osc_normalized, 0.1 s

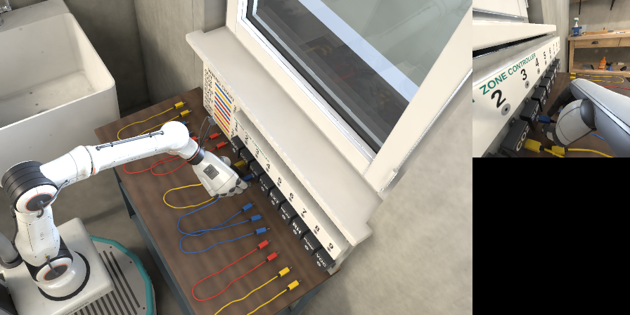R 701 -108 71, 63 -3 -78, -5 -100 0, 9, tips 22 45 176, 22 89 178, 9 62 99, -14 58 89, -30 56 81. Base. Camera 226 -631 1248, 35 43 -83, 83 -56 7

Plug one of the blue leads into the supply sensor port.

[-0.030, -0.003, -0.011, -0.008, -0.012, 0.009, 0.85, 0.000, 0.000, 0.000, 0.000, 0.000, 0.000, 0.005, 0.000, 0.016, 0.000, 0.000, 0.000, 0.000, 0.000, 0.000, 0.000, 0.000, 0.000]
